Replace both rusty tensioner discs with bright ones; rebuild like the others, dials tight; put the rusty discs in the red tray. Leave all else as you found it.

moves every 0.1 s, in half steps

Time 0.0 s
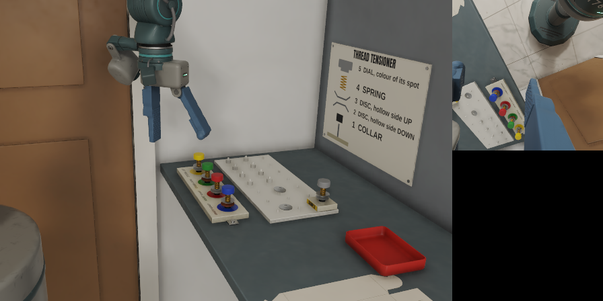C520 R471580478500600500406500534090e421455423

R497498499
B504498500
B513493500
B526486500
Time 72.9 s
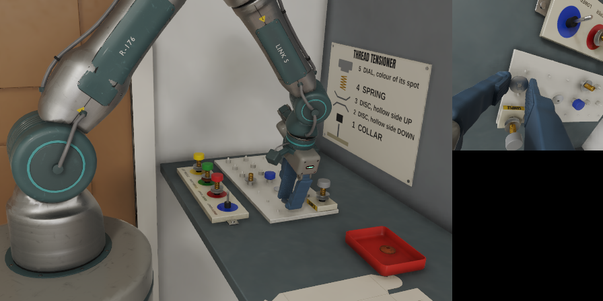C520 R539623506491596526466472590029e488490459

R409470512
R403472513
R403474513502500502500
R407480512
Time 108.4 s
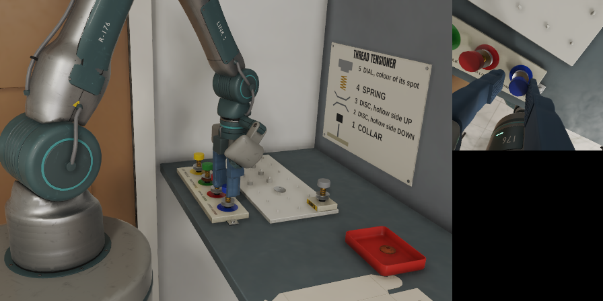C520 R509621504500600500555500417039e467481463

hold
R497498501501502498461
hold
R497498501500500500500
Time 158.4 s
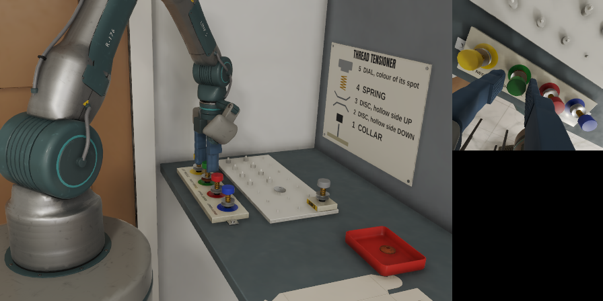C520 R496621540501600500548500412038e462488482

R479498493500620500500
R480496498500620500500
R482496503500620500500
R483498505502620500500
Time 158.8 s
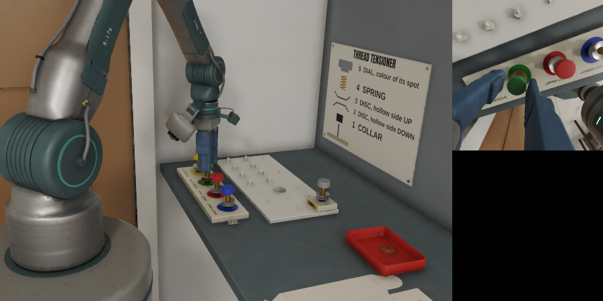C520 R492621540501600500461500408038e460487481

R484498509502620499500
R487498512500620500500
R491498516501620501500
R495498518502620501500
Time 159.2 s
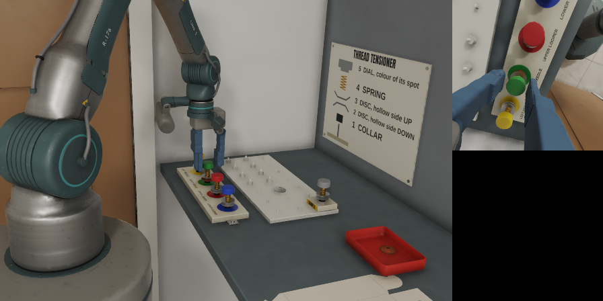C520 R489621543501600500404501472038e459488483

R499496518502620501500
R503498516500620500500
R507498515500620500500
R510498513502620499500
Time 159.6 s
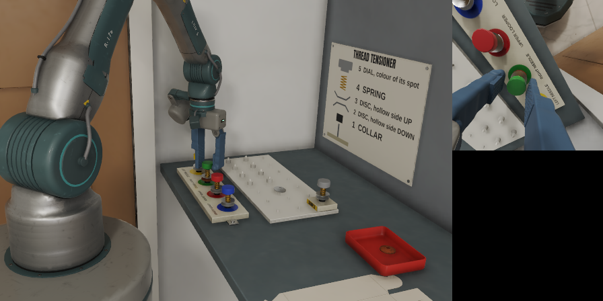C520 R490621547500600500418500558038e460489485

R513496511502620499500
R516498506501620499500
R517498502501620498500
R517498499501620498500
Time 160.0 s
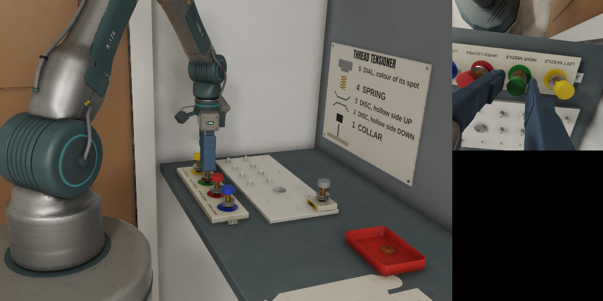C520 R493621548500600500494500600038e462491486

R518496495500620500500
R517498491500620500500
R514498486500620500500
R510498483500620497500
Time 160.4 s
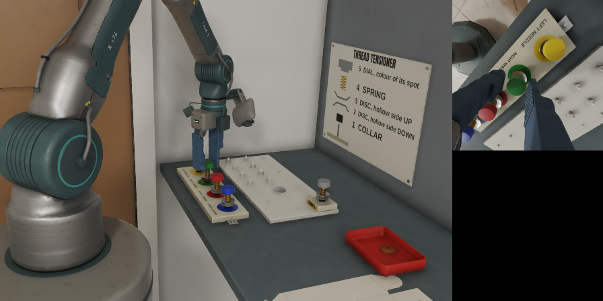C520 R497621547500600500575500567038e464491485

R506496481500620497500
R502496480500620500500
R499498481500612500500
R495498490500570500500
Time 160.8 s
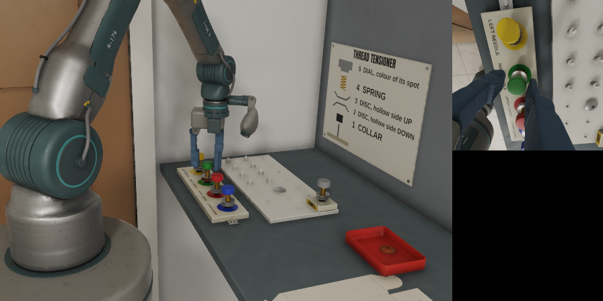C520 R498621543500600500599500485038e464489483

R490498498500524500462
hold
hold
R496498499500500500500
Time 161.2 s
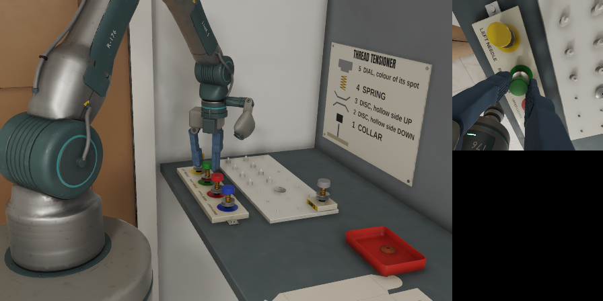C520 R497621543500600500597500475028e463489483

R498498499500496500500
R499498502500472500500
R497498505500446500500
R498496509500420500500
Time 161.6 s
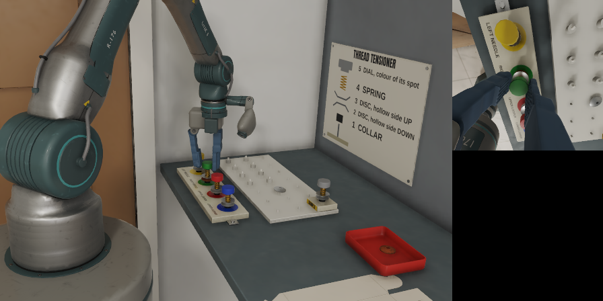C520 R497621544501600500600499494028e463489483

R495496510500400500500
R493496511500390502500
R491496510499390502500
R487494507500392500500
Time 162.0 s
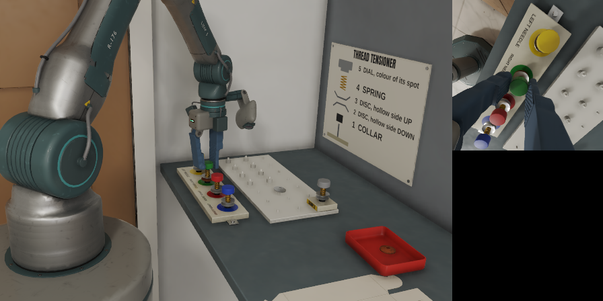C520 R496621546501600500575499566028e463490485

R486494504499392502500
R484494502498392501500
R485494501498392501500
R485494498498390500500
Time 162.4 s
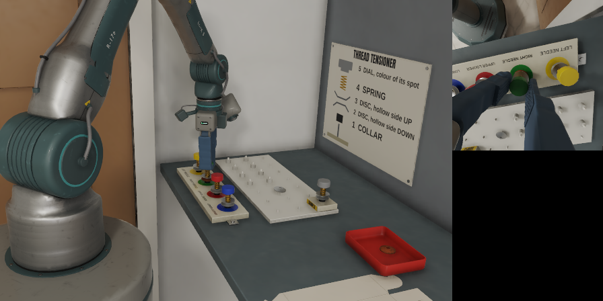C520 R494621548501600501504499600028e462490485

R486492495498394500500
R489494494498410502500
R491498495499430502500
R495498497500462500500
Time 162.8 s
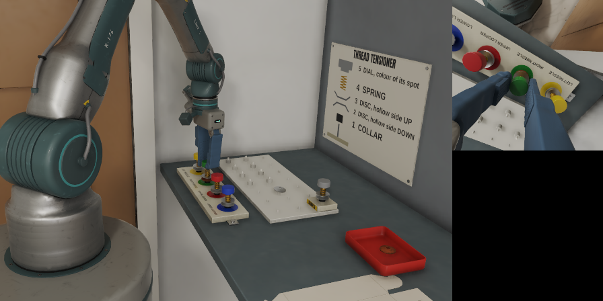C520 R491620547500600500441500581028e460489485

R497498498500488500500
hold
hold
R503492500
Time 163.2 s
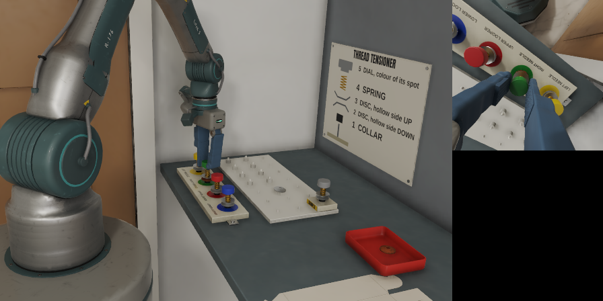C520 R491620547500600500437500577028e460489485

R509484502
R524480512500506500500
R542484522500512500500
R562494531500516500500
